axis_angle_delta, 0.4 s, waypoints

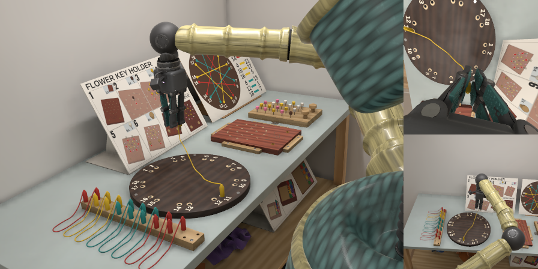R 779 -479 161, -1 0 -100, 98 -18 -1, 11. Camera -7 452 618, 55 -74 -39, -82 -57 -6

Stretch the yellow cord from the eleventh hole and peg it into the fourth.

position: 0.9 -1.0 -5.9; rotation: -0.91 -0.18 -0.36 0.1; gripper: 0.0
